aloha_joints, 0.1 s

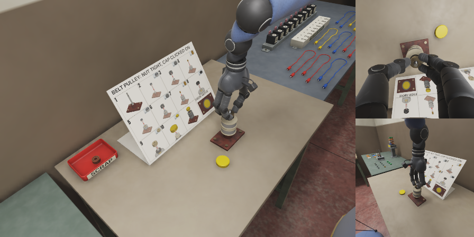R joints 136 46 -121 129 -74 25 96, 589 -246 137, 1 0 -100, 30 95 0, 17, tips 0 -21 176, 15 18 177, -15 20 178. Torso joints 540. Base. Camera 277 385 743, 49 -55 -67, -78 -62 -7
[2.366, 0.798, -2.112, 2.247, -1.291, 0.438, 1.668, 0.11, 0.000, -0.021, 0.176, 0.015, 0.018, 0.177, -0.015, 0.020, 0.178, 0.540, 0.000, 0.000, 0.000]

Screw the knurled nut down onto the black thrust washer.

[2.359, 0.802, -2.104, 2.245, -1.297, 0.438, 1.831, 0.02, 0.000, 0.008, 0.162, 0.015, -0.003, 0.168, -0.015, -0.003, 0.168, 0.541, 0.000, 0.000, 0.000]
